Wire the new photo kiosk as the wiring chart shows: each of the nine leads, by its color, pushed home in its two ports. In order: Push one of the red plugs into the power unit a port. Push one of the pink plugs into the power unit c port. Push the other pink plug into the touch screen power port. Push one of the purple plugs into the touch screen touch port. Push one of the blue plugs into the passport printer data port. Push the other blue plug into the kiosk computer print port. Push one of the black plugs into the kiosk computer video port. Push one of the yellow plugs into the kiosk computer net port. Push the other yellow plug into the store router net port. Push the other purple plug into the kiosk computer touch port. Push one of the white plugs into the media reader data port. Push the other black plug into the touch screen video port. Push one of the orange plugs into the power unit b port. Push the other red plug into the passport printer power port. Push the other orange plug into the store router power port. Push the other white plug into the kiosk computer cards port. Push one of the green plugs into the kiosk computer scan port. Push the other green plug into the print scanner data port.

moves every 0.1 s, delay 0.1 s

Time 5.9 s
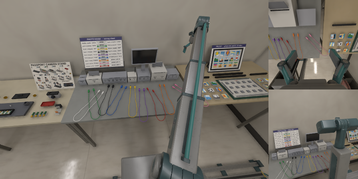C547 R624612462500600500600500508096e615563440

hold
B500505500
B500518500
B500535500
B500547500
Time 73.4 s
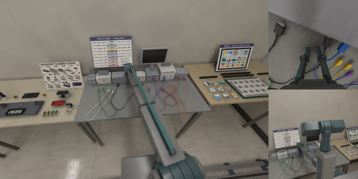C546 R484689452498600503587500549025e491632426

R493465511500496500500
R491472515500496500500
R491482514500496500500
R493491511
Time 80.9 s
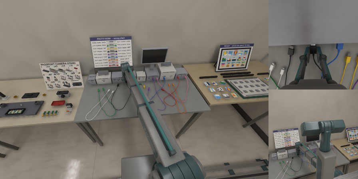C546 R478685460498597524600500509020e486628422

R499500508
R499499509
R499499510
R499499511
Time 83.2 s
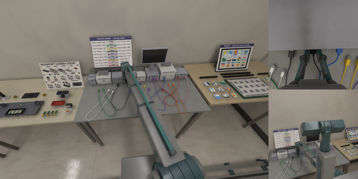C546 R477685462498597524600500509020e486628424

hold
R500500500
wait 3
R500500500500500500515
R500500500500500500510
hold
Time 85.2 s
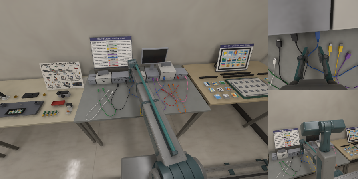C546 R497677453499599514600500504030e500621421

R552503487491504499500
R538502490493503499500
R523501494
hold
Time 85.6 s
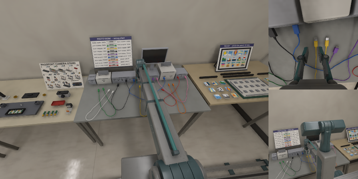C546 R512678449500600505600500500030e515621422

R505500499
hold
R501500500
hold
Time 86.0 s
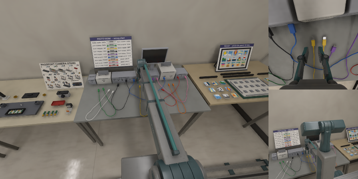C546 R514678449500600503600500500030e517621422

hold
R500510500
R500521500
R500534500500499500500
R500539501
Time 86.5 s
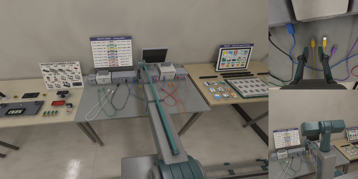C546 R514681449500600503600500500030e517623422

R501535500
R501525500
R500514500
R500506500
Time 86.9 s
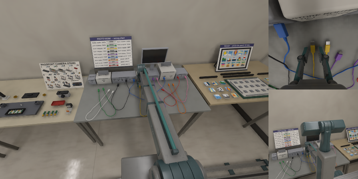C546 R514692449500600503600500500030e517632422

hold
R500500500500500500470
R500500500
hold
hold
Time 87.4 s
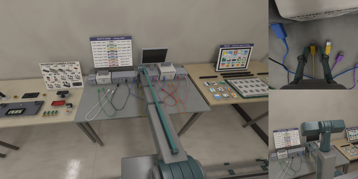C546 R514692449500600503600500500030e517633422

hold
hold
R500498500
R500490500
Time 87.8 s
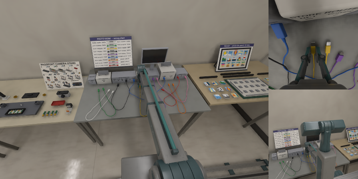C546 R514692449500600503600500500014e517633422

R500480500
R499469500
R495463500500499500500
R482466502500498500500
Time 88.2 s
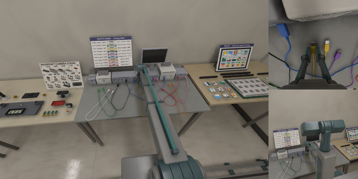C546 R514688449500600503600500500014e517629422

R467473504
R450484506500497500500
R438492507500497500500
R432497507500497500500
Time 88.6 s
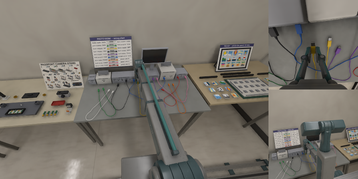C546 R507679450500600504600500502014e510622423

R429499507500497500500
R429500507500497501500
R431500508500497501500
R440504508500497501500
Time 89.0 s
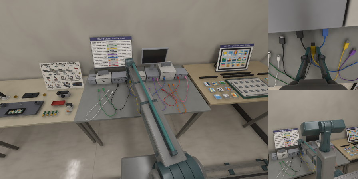C546 R486678452501600503600499506014e492621426

R452508508
R468514508
R482518508500499500500
R491515506
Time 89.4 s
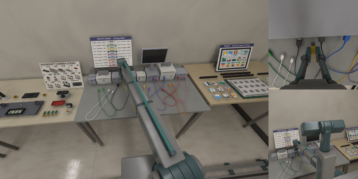C546 R470680455500600503600500508014e478622429

R496510504
hold
R500502500
hold
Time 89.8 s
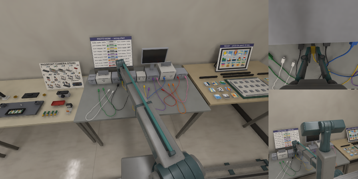C546 R467684456500600503600500509014e476626431

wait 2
R500500501
R500500504
R500500506
R500500508
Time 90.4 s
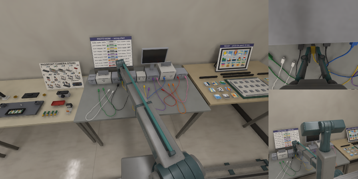C546 R467684457500600503600500509014e476626431

R499500508
R499500508
R499500508
R499500508
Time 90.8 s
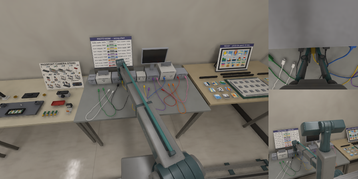C546 R467684459500600503600500509014e476626434

R499500508
R499500508
R499500509
R499500510
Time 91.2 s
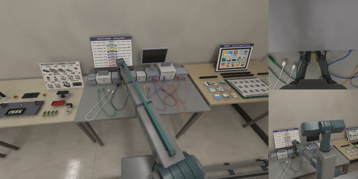C546 R467684461500600503600500509014e475626436

R499500511
R499500512
R499500513
R499500513
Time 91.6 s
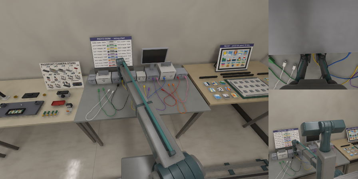C546 R467684463500600502600500509014e475626438

R500501501500500500500
R500500500502500500500
hold
hold
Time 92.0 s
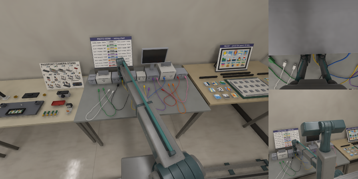C546 R467684463500600501600500509014e475626439

R500500501
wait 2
R500500499501500500500
R500500497
hold
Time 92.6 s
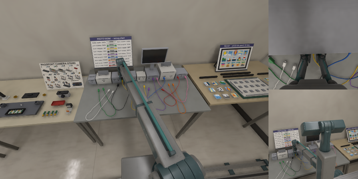C546 R467684463500600503600500509014e475626438

hold
hold
R500500500500500500500
hold
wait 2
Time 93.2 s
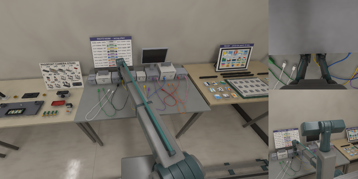C546 R467684462500600504600500509014e475626437

R500500500500500500514
R500500500500500500510
hold
hold
hold
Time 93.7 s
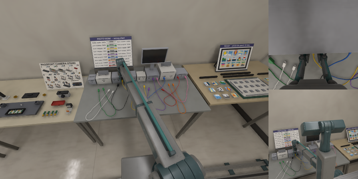C546 R467684463500600504600500509024e475626437

hold
R500497498
R500489493
R503482489500500500505
R510479486
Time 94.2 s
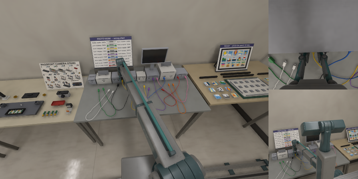C546 R467683462500600504600500509024e475626436

R521481487500501500500
R537487488500502500500
R551494488500503500500
R562499489500503500500
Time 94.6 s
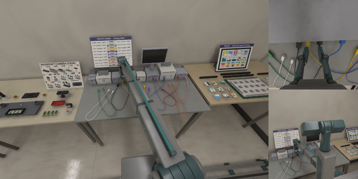C546 R473677458500600504600500508029e480620432

R567501489500503500500
R569502489500503500500
R569502489499503500500
R569502489499503500500
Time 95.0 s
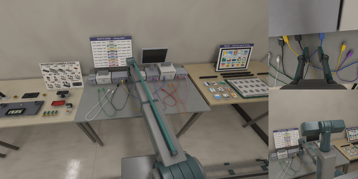C546 R493677454500600504600500505029e497620428

R568502489500503500500
R567502489500503500500
R561502490
R549501492500502499500
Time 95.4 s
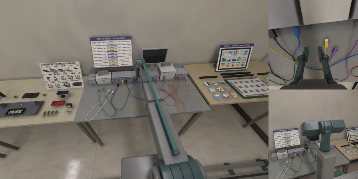C546 R514678451499600504600500502029e515621424

R535501495
R521501497
hold
hold
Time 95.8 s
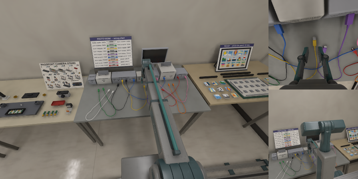C546 R525678449500600504600500500029e526621422

R502500500
hold
hold
hold
R501508500
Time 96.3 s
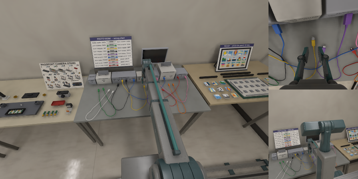C546 R526678449500600504600500500029e527621422

R502518501500498500500
R502531501
R501539501500497501500
R500536500
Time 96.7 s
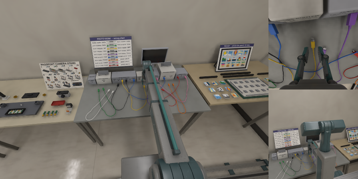C546 R526684449500600504600500502029e528625422

R500527500
R500515500
hold
hold
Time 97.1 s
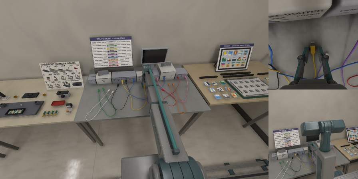C546 R526692449500600503600500503029e528633422

R500501500500500500471
R500500500
hold
hold
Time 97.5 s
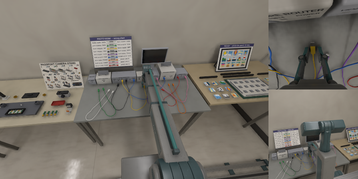C546 R526692449500600503600500503021e528633422

hold
hold
R500498500
R500491500
R499482500
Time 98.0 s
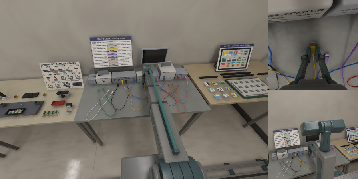C546 R526692449500600503600500503014e528633422

R495476504500499500500
R489475509500498500500
R479482520500497499500
R470489529500496499500
